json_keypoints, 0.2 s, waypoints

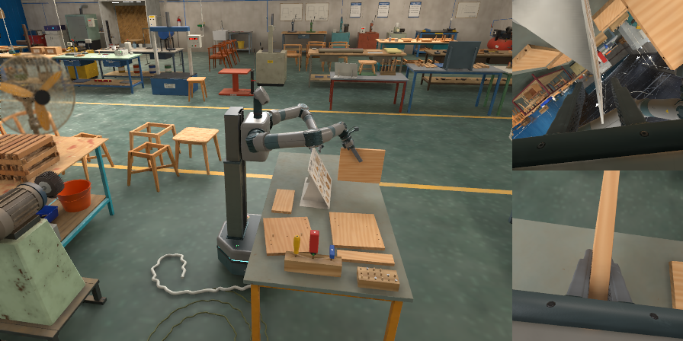R 761 -136 254, 57 -1 -82, -2 -100 0, 18. L 473 25 222, 3 -99 -15, 86 -5 51, 45. Base. Camera 434 -2355 1220, -15 89 -44, 99 16 -1
{"right": {"points": [692.1, -134.8, 352.6, 761.3, -117.3, 254.3, 760.5, -155.2, 254.3]}, "left": {"points": [469.8, 143.4, 240.6, 501.2, 23.1, 239.1, 445.7, 26.5, 205.9]}, "base": [0.0, 0.0, 0.000]}

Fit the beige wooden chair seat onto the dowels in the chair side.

{"right": {"points": [690.5, -134.3, 355.1, 760.1, -125.7, 257.2, 759.7, -145.9, 257.2]}, "left": {"points": [468.7, 182.2, 246.9, 500.0, 61.9, 245.3, 444.6, 65.3, 212.0]}, "base": [0.1, 0.1, 0.000]}
